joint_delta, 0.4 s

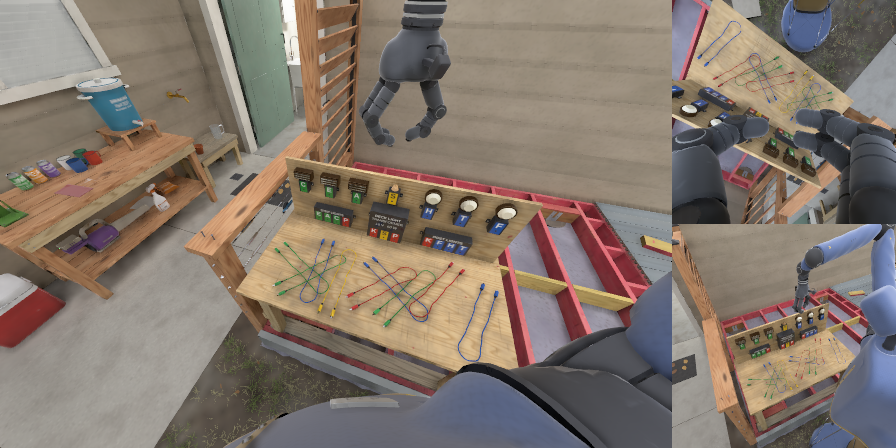R joints -22 139 51 127 -71 44 77, 547 -243 701, 1 1 -100, 2 100 1, 29, tips 0 -29 159, 15 23 160, -15 23 160. Torso joints 918. Camera 134 -23 915, 68 -15 -72, -21 -98 0

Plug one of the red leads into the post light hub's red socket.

R524476455496506487494496t500504500i500500499m500500499
